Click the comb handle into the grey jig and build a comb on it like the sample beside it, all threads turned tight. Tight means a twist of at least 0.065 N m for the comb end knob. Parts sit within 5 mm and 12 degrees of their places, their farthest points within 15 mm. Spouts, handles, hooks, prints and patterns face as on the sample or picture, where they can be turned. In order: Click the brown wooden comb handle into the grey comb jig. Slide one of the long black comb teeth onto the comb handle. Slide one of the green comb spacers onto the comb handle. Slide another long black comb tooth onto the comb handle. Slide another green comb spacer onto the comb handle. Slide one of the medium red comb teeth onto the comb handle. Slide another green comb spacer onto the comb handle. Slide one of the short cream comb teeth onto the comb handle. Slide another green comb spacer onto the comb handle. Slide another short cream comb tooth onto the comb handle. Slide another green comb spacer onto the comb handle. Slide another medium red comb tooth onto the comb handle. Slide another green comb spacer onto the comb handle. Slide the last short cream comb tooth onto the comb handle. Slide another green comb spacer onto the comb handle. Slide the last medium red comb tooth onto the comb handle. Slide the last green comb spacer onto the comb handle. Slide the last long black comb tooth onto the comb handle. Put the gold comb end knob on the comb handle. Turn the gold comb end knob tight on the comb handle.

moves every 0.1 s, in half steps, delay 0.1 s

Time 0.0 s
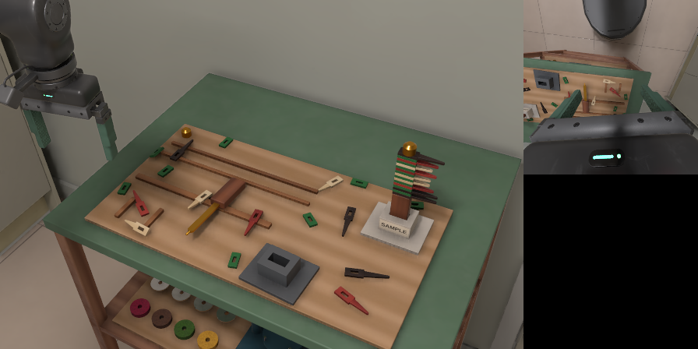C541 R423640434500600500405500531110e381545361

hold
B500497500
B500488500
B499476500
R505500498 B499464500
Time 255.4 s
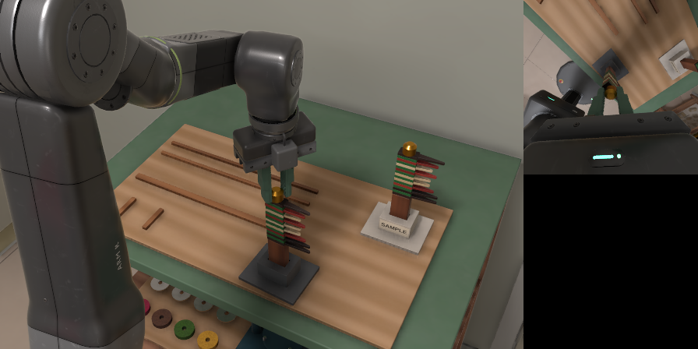C541 R500655421500600500592500539022e457548355

R499500498500502500507
hold
hold
hold
hold
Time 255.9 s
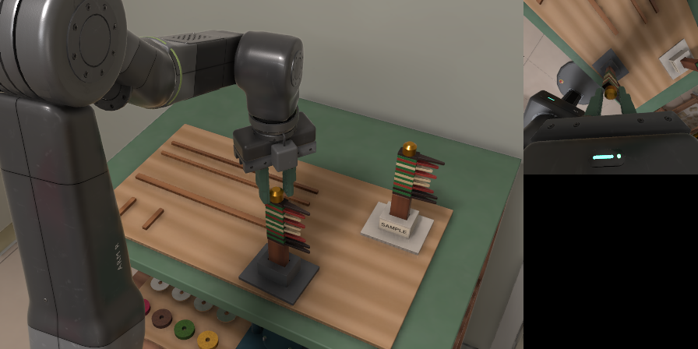C541 R500655421500600500592500538029e457548355

R499498498500492500500
R500498500500454500500
R500498500500414500500
R499498498500396500500
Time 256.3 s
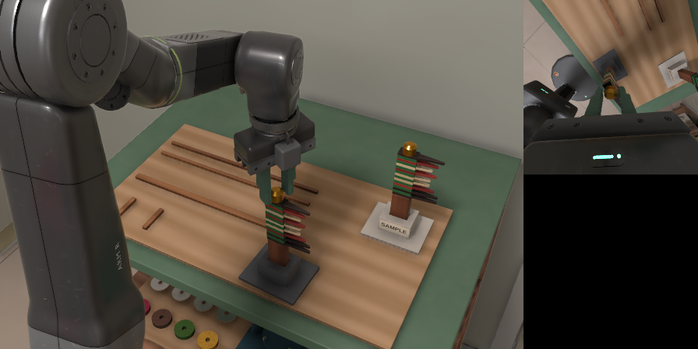C541 R500655421500600500574500567029e457548355

R499498498500392500500
R499498498500392500500
R499500498500392500500
R499500498500392500500
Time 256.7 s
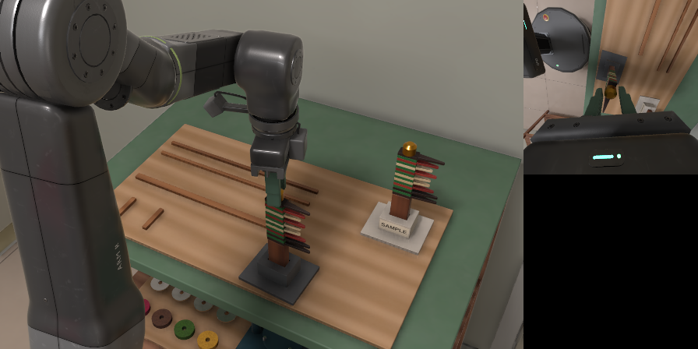C541 R500655421500600500501500600029e457548355

R499498498500394500500
R500498500500394500500
R500500500500392500500
R499500498500392500500
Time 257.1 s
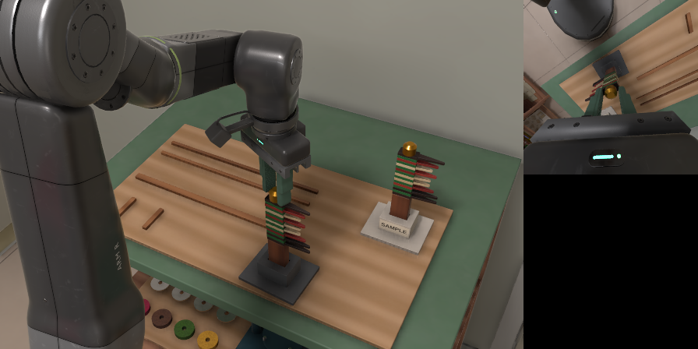C541 R500655421500600500428500569029e457548355

R499498498500392500500
R499498498500392500500
R499500498500392500500
R497500499500392500500
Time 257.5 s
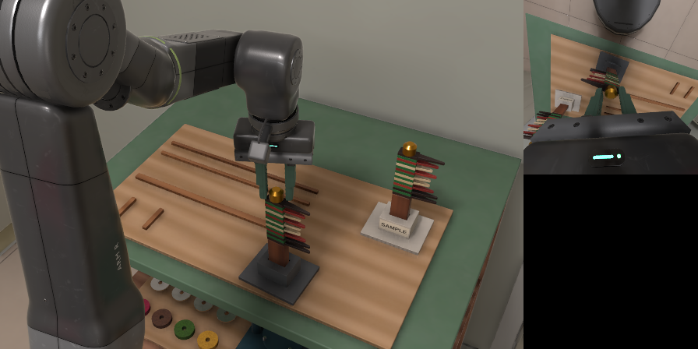C541 R500655421500600500400500493029e457548355

R497500499500392500500
R499498498500392500500
R500498500500394500500
R500500500500394500500
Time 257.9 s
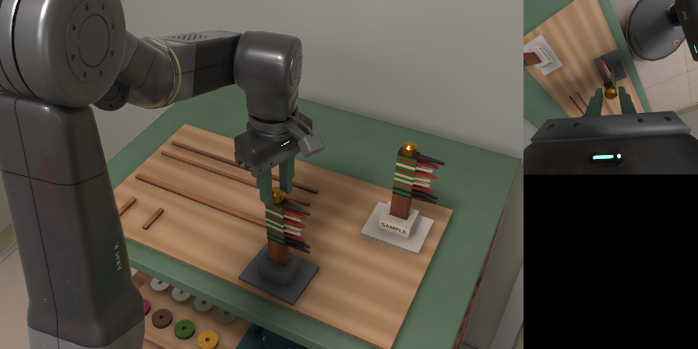C541 R500655421500600500437500423029e457548355

R499500498500392500500
R499498498500392500500
R499498498500392500500
R499500498500392500500
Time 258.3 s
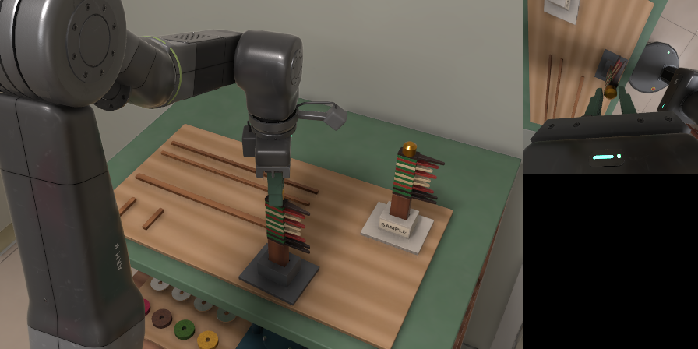C541 R500655421500600500514500401029e457548355

R499500498500392500500
R500500500500392500500
R500498500500400500496
R499498498500438500500
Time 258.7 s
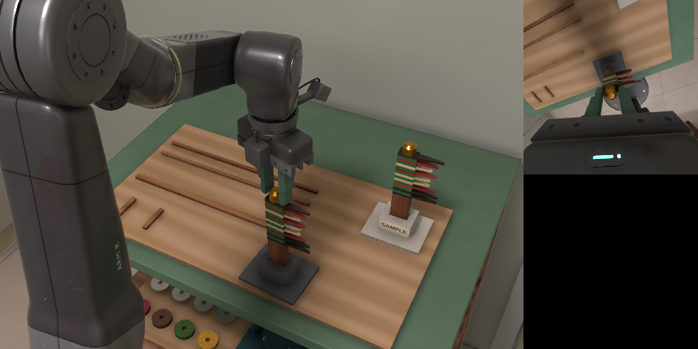C541 R500655421500600500584500446029e457548355

hold
hold
R499500498501500502496
hold
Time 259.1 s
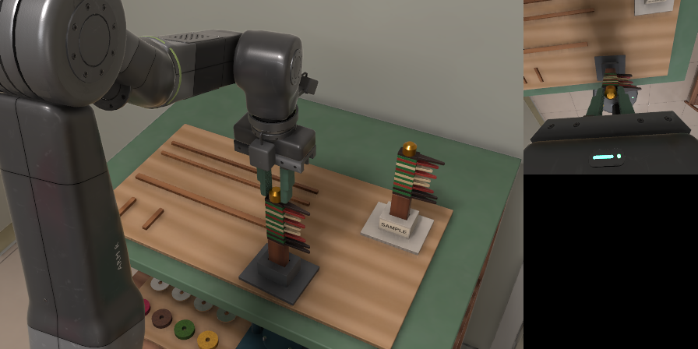C541 R500655421500600500586500449023e457548355

R500500500500500500496
hold
hold
hold
R499500498500546500500
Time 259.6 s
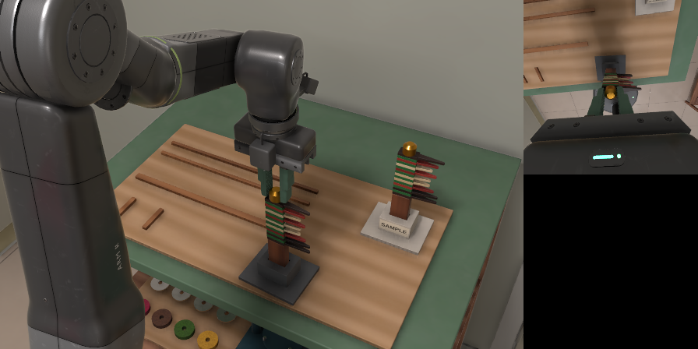C541 R500655421500600500586500449022e457548355

R499500498500592500500
R499500498500608500500
R499498498500472500500
hold
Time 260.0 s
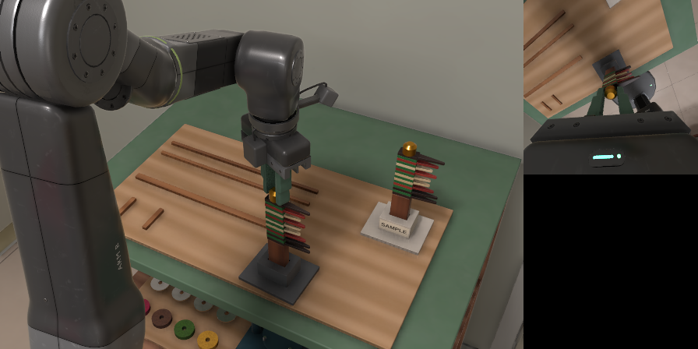C541 R500655421499600500549500413023e457548355

hold
R499498498500496500506
hold
R499498498500500500490
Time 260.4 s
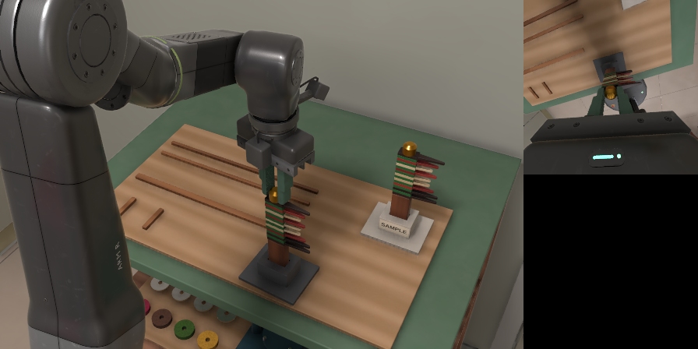C541 R500655421499600500573500432022e457548355

hold
R499498498500502500500
R499498498500508500500
R499498498500514500500
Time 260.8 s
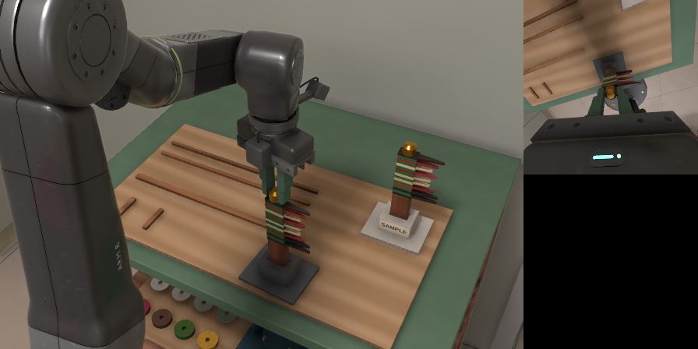C541 R500655421499600500571500430022e457548355

R499498498500518500500
R499498498500520500500
R499498498500520500500
R499498498500516500500
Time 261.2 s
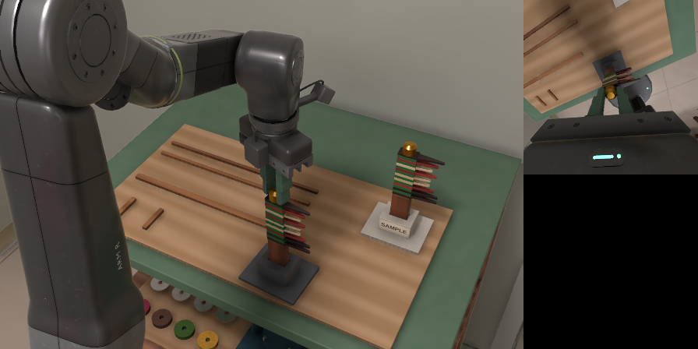C541 R500655421499600500560500420022e457548355

R499498498500510500500
hold
hold
R499498498500512500500
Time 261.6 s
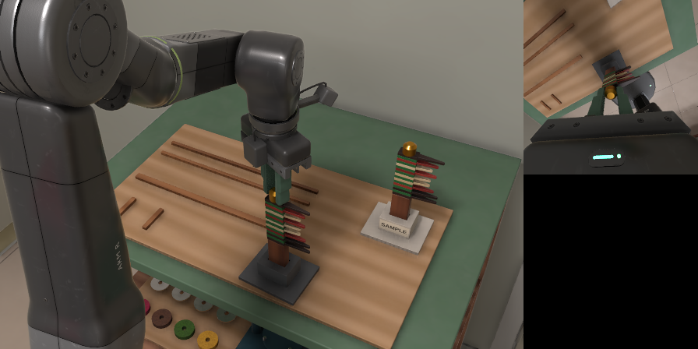C541 R500655421499600500557500418022e457548355

R499498498500522500500
R499498498500526500500
R499498498500526500500
R499498498500516500500
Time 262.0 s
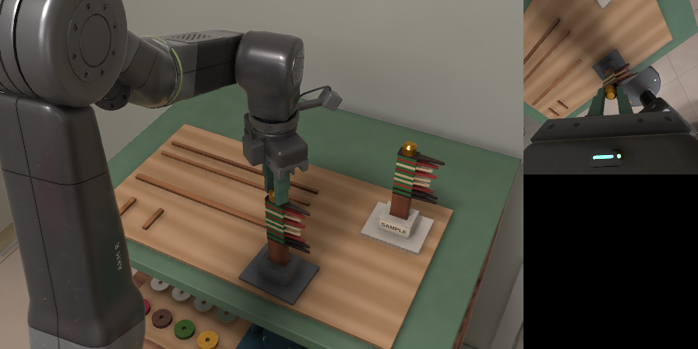C541 R500655421499600500541500409022e457548355

hold
hold
R500498500500506500500
R500498500500510500500
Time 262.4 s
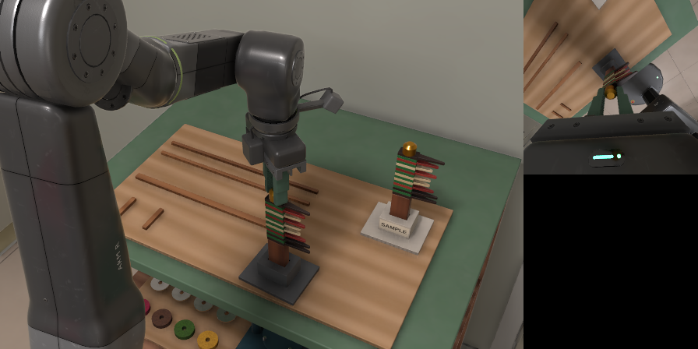C541 R500655421499600500538500407022e457548355

R499498498500510500500
R499498498500510500500
hold
hold
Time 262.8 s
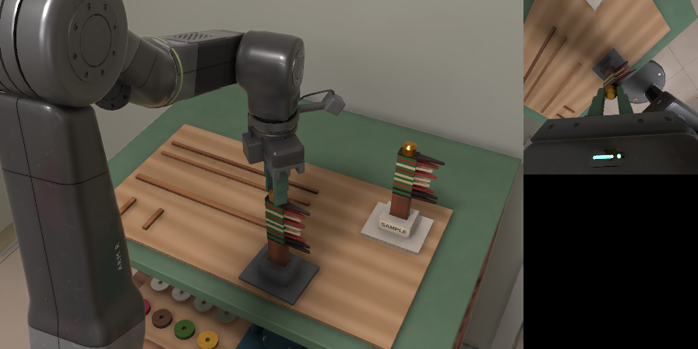C541 R500655421499600500533500406022e457548355

R499498498500514500500
R499498498500524500500
R499498498500528500500
R499498498500528500500
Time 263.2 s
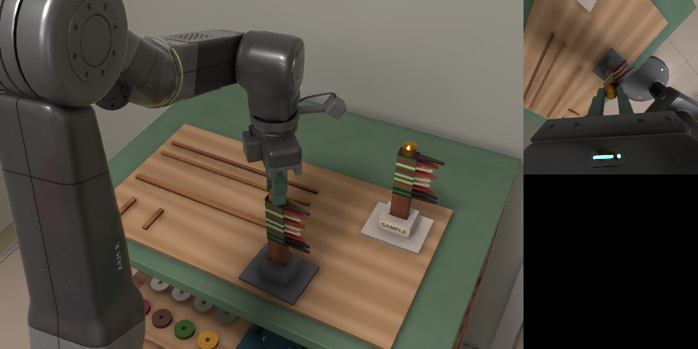C541 R500655421499600500520500402022e457548355

R500500500499518498500
hold
hold
R499500498502504499500
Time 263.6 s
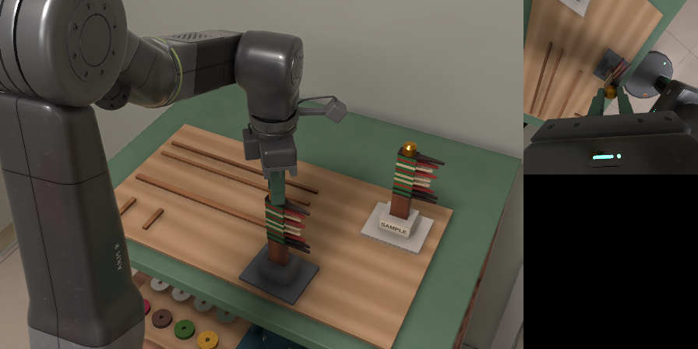C541 R500655421500600500512500401022e457548355

R499500498502508499500
R499500498500510500500
R499500498500510500500
hold
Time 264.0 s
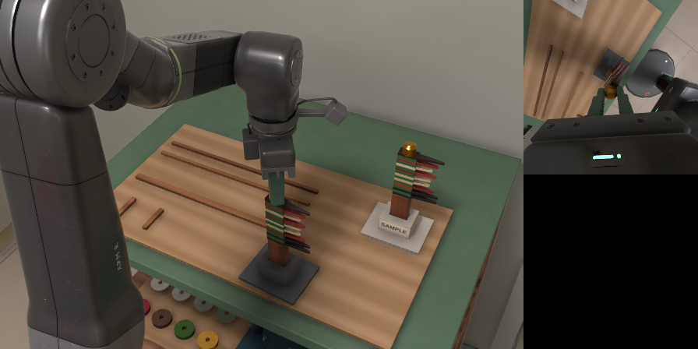C541 R500655421500600500506500400022e457548355

R499500498500504500500
hold
hold
R500500500500546500506
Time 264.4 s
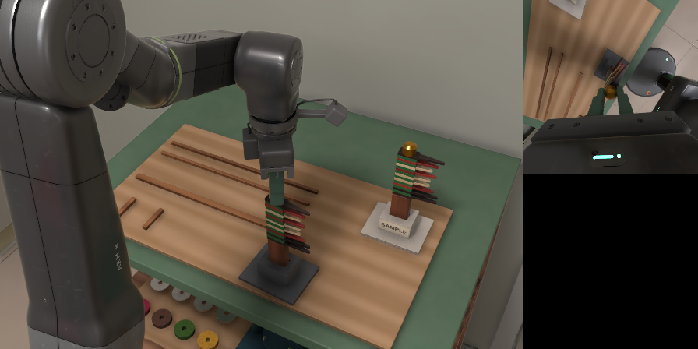C541 R500655421500600500505500400022e457548355

R500500500500590500500
R499500498500604500500
R499500498500606500500
R499498498500608500500
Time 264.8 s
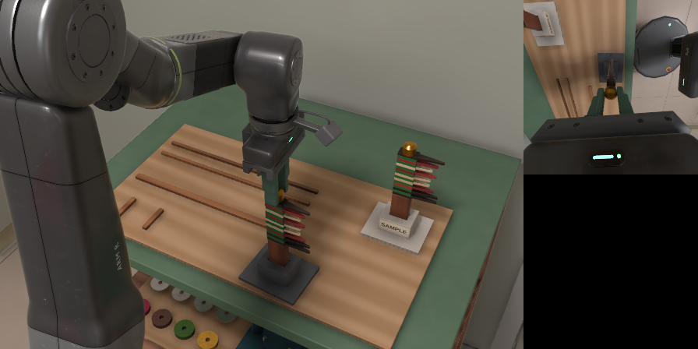C541 R500655421500600500437500422023e457548355

R500498500500608500500
R500500500500606500500
R500500500500606500500
R500500500500606500500
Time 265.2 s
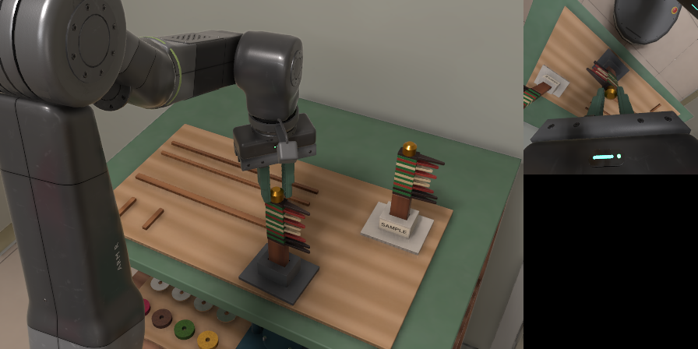C541 R500655421500600500400500492023e457548355

R499500498500602500500
R499500498500578500500
R499498498500550500500
R499498498500538500500
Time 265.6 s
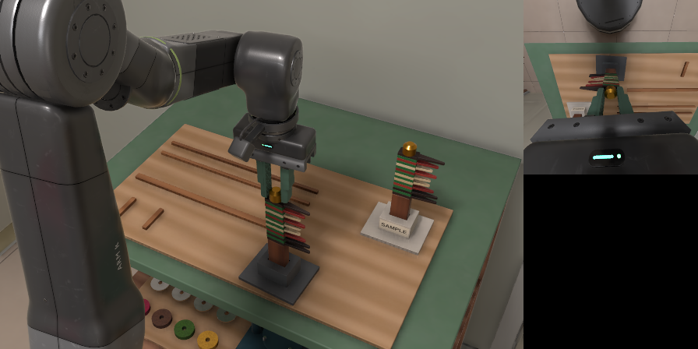C541 R500655421500600500413500549023e457548355

R499498498500536500500
R499500498500536500500
R500500500500540500500
R500500500500564500500
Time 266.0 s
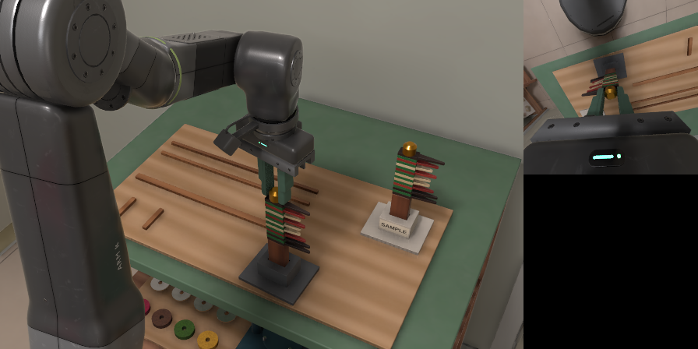C541 R500655421500600500430500572023e457548355

R499500498500592500500
R499500498500604500500
R499500498500606500500
R499500498500606500500
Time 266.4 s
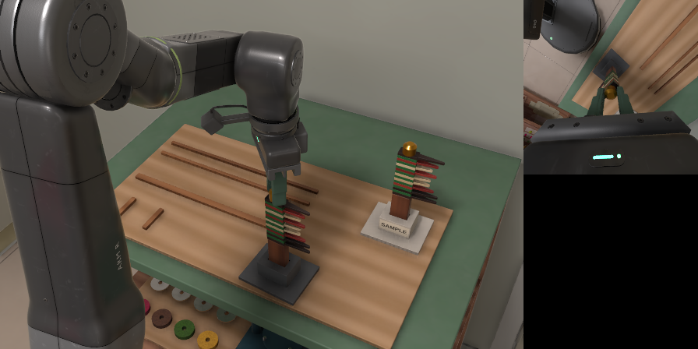C541 R500655421500600500497500600023e457548355

R499498498500606500500
R500498500500608500500
R500500500500608500500
R499500498500606500500
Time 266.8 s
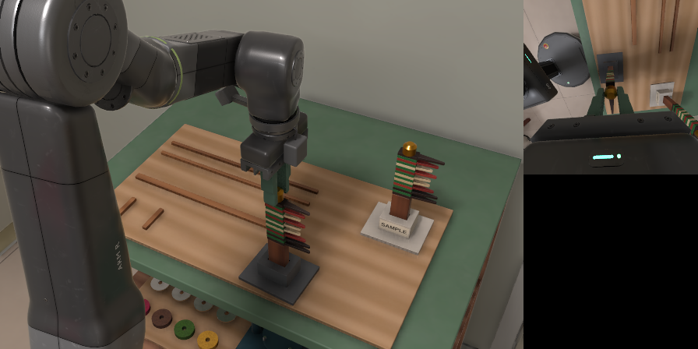C541 R500655421499600500571500571023e457548355

R499500498499598498500
R500500500499562498500
R500498500502522499500
hold
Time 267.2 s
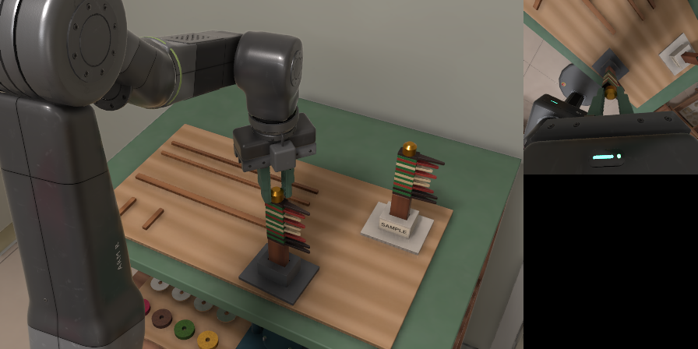C541 R500655421500600500595500531022e457548355

hold
R500498500500500500490
R499498498500502500500
R499498498500508500500
R500498500500514500500
R500498500500518500500
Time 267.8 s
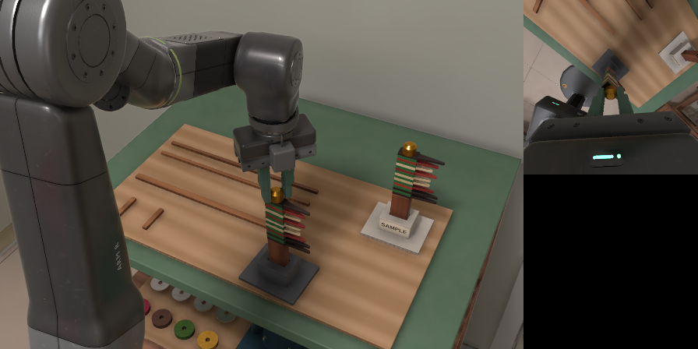C541 R500655421500600500596500527022e457548355

R499498498500520500500
R499500498500520500500
R499500498500520500500
hold
